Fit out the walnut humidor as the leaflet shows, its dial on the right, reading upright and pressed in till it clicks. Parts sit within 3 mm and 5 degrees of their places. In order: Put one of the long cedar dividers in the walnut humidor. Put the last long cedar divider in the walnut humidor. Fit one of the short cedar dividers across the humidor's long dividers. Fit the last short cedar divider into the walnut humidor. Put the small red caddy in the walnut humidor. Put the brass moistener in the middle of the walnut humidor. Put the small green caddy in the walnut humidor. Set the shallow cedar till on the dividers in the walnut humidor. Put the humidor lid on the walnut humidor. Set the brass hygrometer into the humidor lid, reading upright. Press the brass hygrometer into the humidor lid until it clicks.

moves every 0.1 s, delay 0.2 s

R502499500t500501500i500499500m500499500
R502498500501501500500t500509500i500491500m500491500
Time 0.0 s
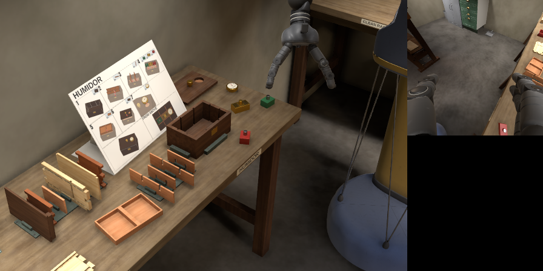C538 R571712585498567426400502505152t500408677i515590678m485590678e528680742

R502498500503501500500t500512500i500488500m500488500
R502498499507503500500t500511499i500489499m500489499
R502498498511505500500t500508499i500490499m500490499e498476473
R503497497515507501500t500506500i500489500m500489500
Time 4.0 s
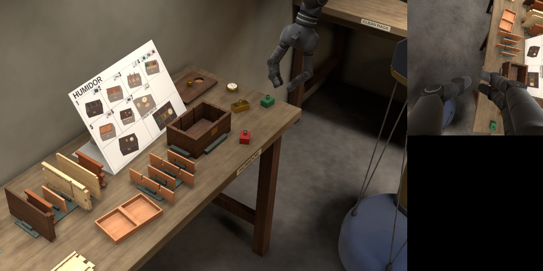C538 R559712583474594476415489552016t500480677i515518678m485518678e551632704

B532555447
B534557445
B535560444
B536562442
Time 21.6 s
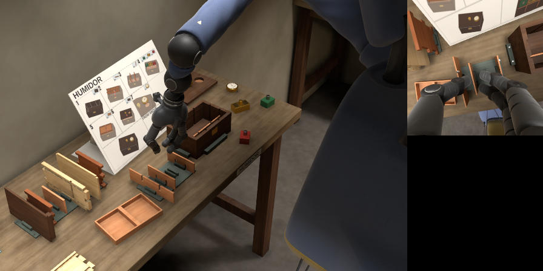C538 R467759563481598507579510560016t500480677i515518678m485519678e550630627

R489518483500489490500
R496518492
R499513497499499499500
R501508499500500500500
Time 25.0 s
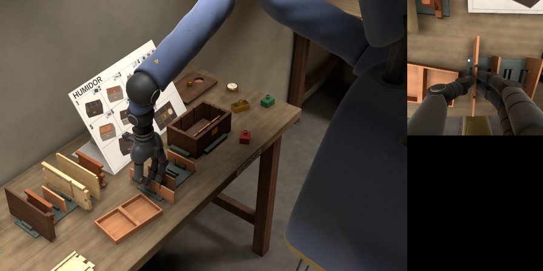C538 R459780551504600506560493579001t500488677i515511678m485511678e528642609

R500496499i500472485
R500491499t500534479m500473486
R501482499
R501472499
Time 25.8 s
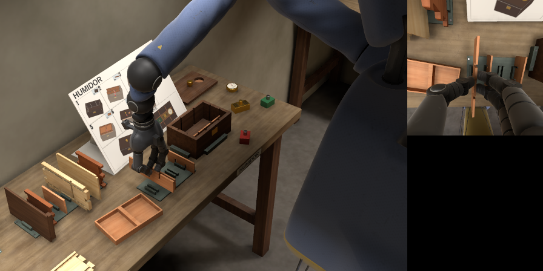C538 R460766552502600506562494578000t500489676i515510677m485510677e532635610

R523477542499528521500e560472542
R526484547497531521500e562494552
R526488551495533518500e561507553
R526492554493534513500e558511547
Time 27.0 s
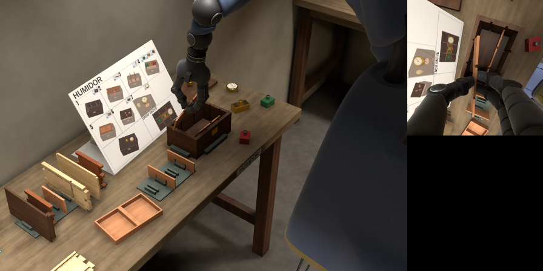C538 R487751613487599504589513457000t500489676i515510677m485510677e589624649

R507510515496510490500
R504511507
R501509501500501498500
R500507498
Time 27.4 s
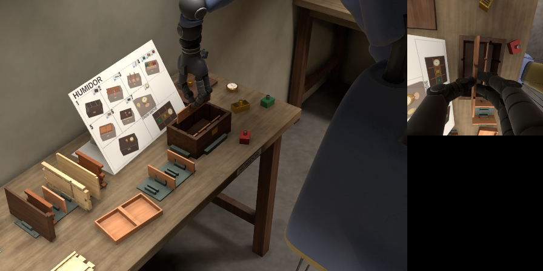C538 R492755622505600495579493440000t500489676i515510677m485510677e587629650

R500504498
hold
hold
hold
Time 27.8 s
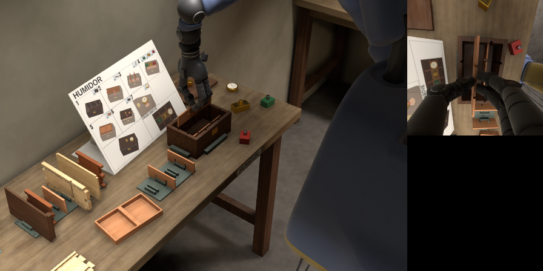C538 R492758623505600495579493440000t500489676i515510677m485510677e586631650

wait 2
R498500499499500497500
R497502499498500495500
R497504499498500497500
R499504498499500499500
R501503499
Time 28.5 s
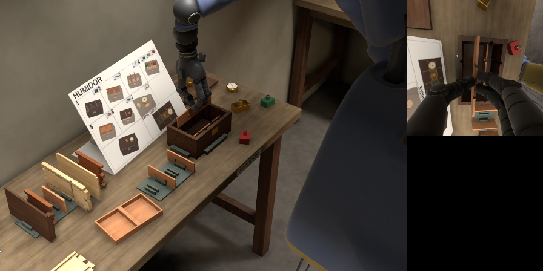C538 R491759623510599493579488440000t500489676i515510677m485510677e582631649

R501503499
R500503499
R500503498
R500501498
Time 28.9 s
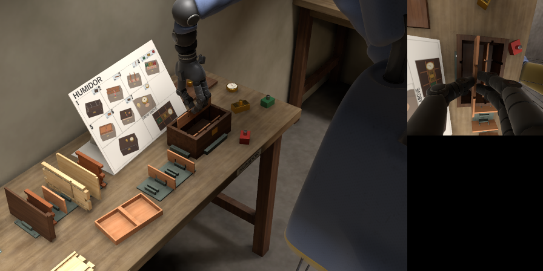C538 R491761623510599493579488440000t500489676i515510677m485510677e582633649

hold
hold
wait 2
R500500499
R500502499
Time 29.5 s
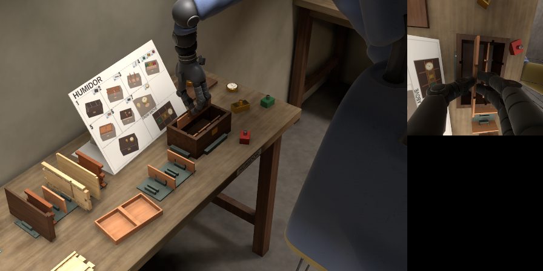C538 R491762623510599493579488440000t500489676i515510677m485510677e582634649

R500504499
R500506499
R500509498e495506500
R500512498
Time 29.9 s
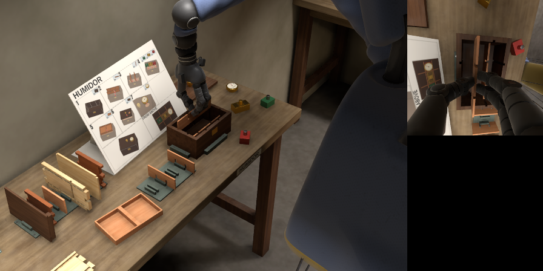C538 R491764623510599493579488440000t500489676i515510677m485510677e581634650

R500513498
R501512499
R501508499
R500505499
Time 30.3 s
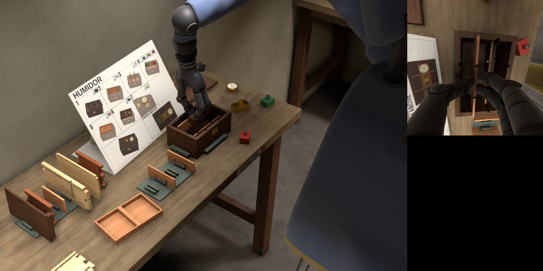C538 R491769623510599493579488440000t500489676i515510677m485510677e580637650

hold
hold
R500498498
hold
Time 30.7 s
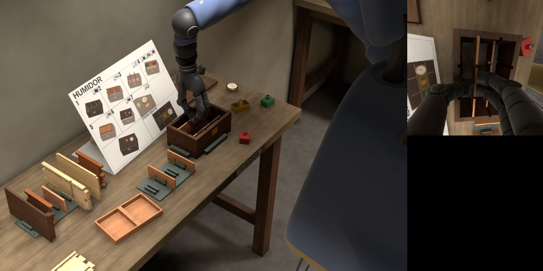C538 R491771623510599493579488440000t500489676i515510677m485510677e579639650

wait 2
Rt500518491i500485493m500486493
Rt500501500i500499500m500499500
Rt500499500i500501500m500501500
Rt500498500i500502500m500502500
Rt500497499i500503499m500503499
Rt500494500i500506500m500506500
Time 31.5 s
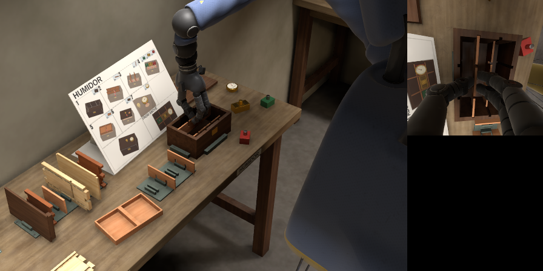C538 R491771623510599493579488440002t500487677i515512678m485512678e579639650

Rt500492500
Rt500491501
Rt500492501
Rt500492502
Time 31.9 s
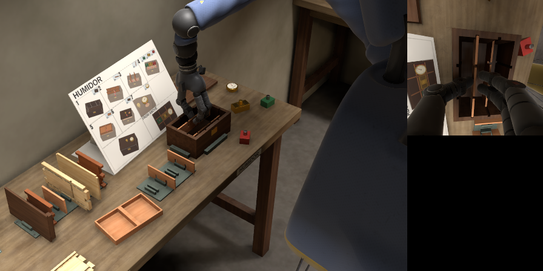C538 R491771623510599493579488440010t500484675i515517678m485517678e579639650

Rt500492503
R499499500t500491503
R499496500
R499492500t500492503
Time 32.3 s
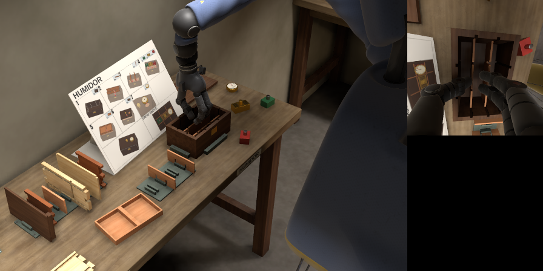C538 R491771623510599493579488440013t500482675i515518678m485518678e580639650

R499484499
R499475497500499501500t500493502
R497472489503493505500t500496501
R494478478507485512500t500504499e515481499
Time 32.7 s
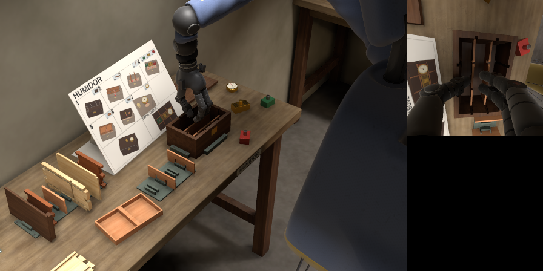C538 R491768623510599493579488440019t500477677i515518678m485518678e580637650

R491486467510477517500t500506498e514483499
R489491462512473519500t500506498e510487499
R486494458513470517500t500503499e500490496
R484496455513468514500e490492492
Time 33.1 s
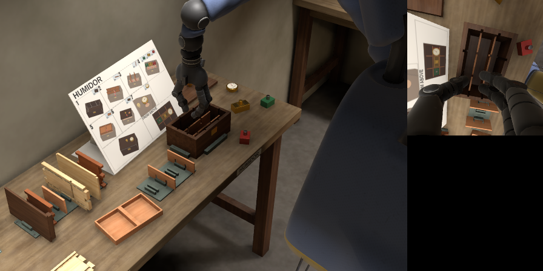C538 R488759616495600502590505456019t500477677i515518678m485518678e585629649

R482497451513466510500e480493487
R481498449511465505500e471494482
R480499447509465498500e463492476
R479501448507466492500e456492469
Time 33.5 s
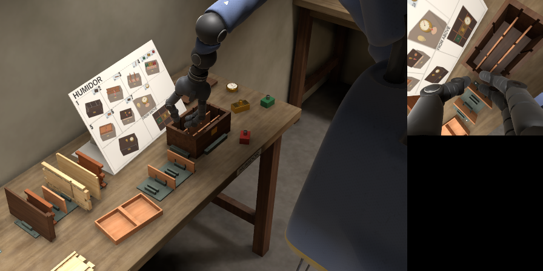C538 R481758598471595513596529503016t500480676i515518678m485518678e581624645

R479503450505468486500e450493462
R480505454503470481500
R482506459501474479500
R484507465500478480500
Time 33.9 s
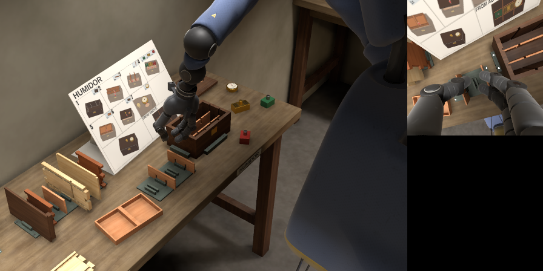C538 R473759577475596510584517551016t500480676i515518678m485518678e562620631

R488510474499484484500
R493516484499490490500
R498518493499495495500
R500514497
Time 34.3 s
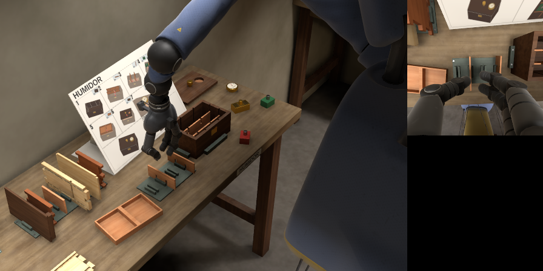C538 R467762562500600506565495576016t500480676i515518678m485518678e542620613

R500509499
R500505499
R500503498
hold
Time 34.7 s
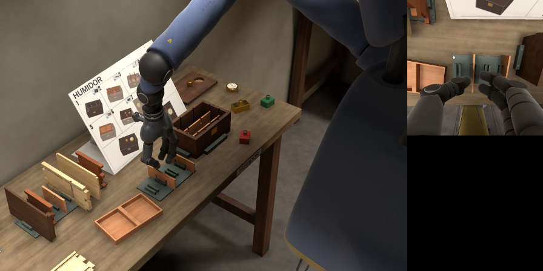C538 R466769560505600505561493579016t500480676i515518678m485518678e537625611

hold
hold
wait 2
R500504499
R500510499e496506499
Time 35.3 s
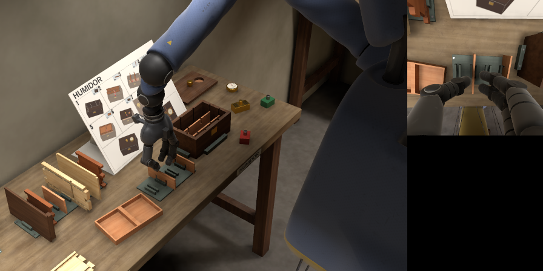C538 R466770560504600505561493579016t500480676i515518678m485518678e537626611

R501518499
R501521499
R500519498
R500511499
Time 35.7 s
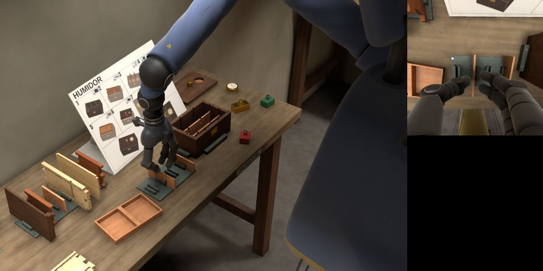C538 R466774560504600505561493579016t500480676i515518678m485518678e536628610

R501505499
hold
R500499498
hold
